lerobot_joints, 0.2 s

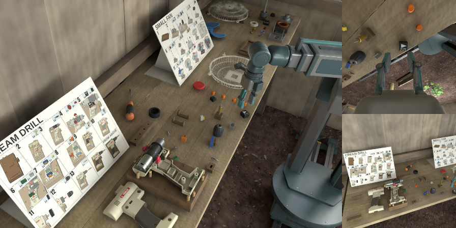R joints 61 94 18 18 0 -94 61, 290 -434 82, 0 0 -100, -84 54 0, 42. Torso joints 607. Base. Camera 1345 -275 920, -67 -31 -67, -46 89 5
{"j1.pos": 61.1, "j2.pos": 93.8, "j3.pos": 18.4, "j4.pos": 18.4, "j5.pos": 0.0, "j6.pos": -93.7, "j7.pos": 61.3, "grip.pos": 44, "t1.pos": 606.5, "forward.pos": 0.0, "left.pos": 0.0, "turn_left.pos": 0.0}

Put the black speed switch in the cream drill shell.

{"j1.pos": 62.0, "j2.pos": 92.7, "j3.pos": 12.3, "j4.pos": 12.2, "j5.pos": 0.0, "j6.pos": -92.6, "j7.pos": 61.4, "grip.pos": 44, "t1.pos": 606.6, "forward.pos": 0.2, "left.pos": 0.0, "turn_left.pos": 0.0}
